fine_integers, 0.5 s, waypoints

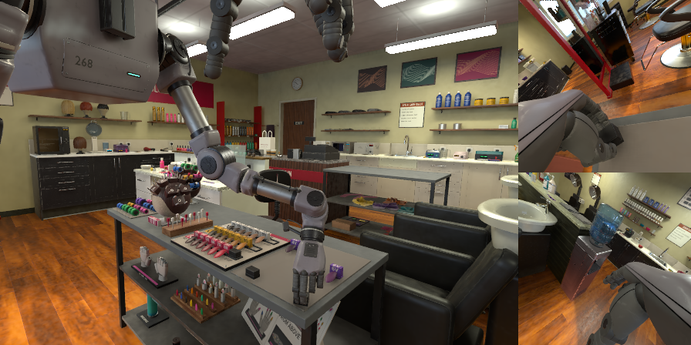R 541 -209 504, 6 12 -99, 100 3 7, 96, tips 15 -12 123, 26 105 124, 5 106 125, -16 106 122, -40 102 103. L 470 212 27, 0 -1 -100, -11 99 0, 23, tips 15 -25 125, 22 -63 126, 5 -64 125, -11 -40 66, -27 -37 59. Base. Camera 639 -451 431, -40 91 -13, 91 41 1
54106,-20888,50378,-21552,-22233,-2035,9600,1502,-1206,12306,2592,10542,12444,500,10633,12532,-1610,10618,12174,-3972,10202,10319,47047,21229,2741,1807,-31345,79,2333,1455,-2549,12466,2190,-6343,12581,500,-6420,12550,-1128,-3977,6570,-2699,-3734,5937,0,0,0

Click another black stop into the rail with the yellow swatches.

54103,-20887,50382,-21552,-22232,-2035,9600,1499,-1201,12307,2591,10539,12445,500,10631,12533,-1610,10615,12175,-3972,10200,10320,43257,25057,7100,1719,-31375,-35,603,1945,-6626,10765,1990,-4190,11746,500,-4760,11722,-1136,-4016,6064,-2711,-3770,5529,-20,42,0
